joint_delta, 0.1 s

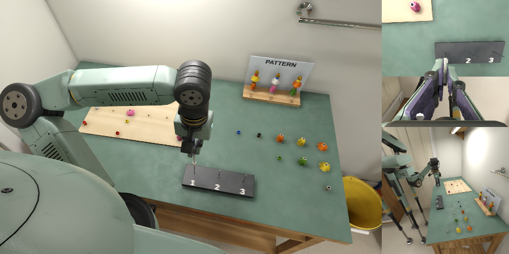R joints -59 110 57 134 53 98 96, 489 -77 178, 0 0 -100, 0 -100 0, 5. Torso joints 575. Base. Camera 178 -151 738, 56 15 -82, 22 -97 -2

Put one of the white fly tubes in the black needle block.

R498492511511512491498495
